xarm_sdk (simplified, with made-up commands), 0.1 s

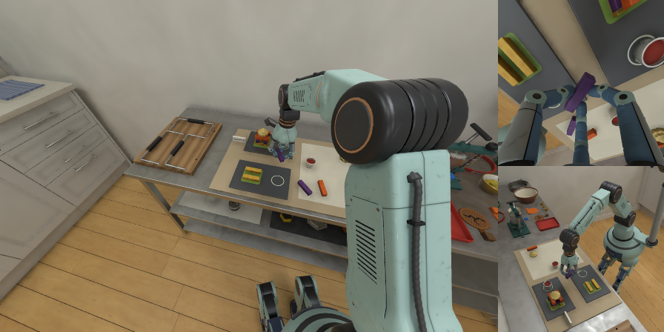R 543 -7 85, 0 0 -100, 12 -99 0, 23, tips 0 -20 146, 16 10 146, -16 10 146. Base. Camera 60 199 581, 66 -9 -75, -14 -99 0
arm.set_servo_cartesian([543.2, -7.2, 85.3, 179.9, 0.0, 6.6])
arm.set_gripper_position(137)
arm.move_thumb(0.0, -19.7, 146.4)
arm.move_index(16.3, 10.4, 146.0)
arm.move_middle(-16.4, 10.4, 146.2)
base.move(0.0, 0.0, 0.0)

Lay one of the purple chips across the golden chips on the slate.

arm.set_servo_cartesian([516.5, 40.0, 90.3, 180.0, 0.5, -6.4])
arm.set_gripper_position(49)
arm.move_thumb(0.0, -15.3, 144.8)
arm.move_index(14.7, 7.6, 145.0)
arm.move_middle(-13.8, 8.0, 144.7)
